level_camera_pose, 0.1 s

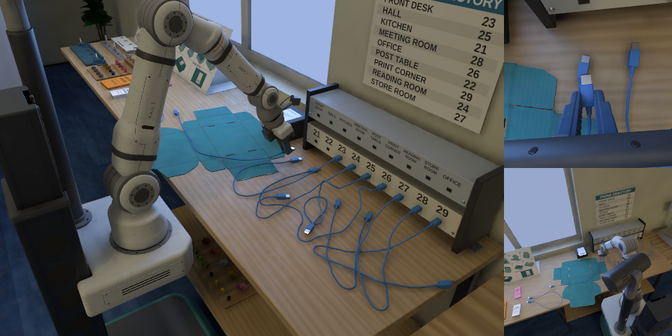R 110 677 1153, 35 91 23, 54 1 -84, 14. Base. Camera 745, 0 55 84, 100 0 0
R528669538535591523554501416014 B500500500

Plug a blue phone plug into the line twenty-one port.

R538669544535591523554500416000
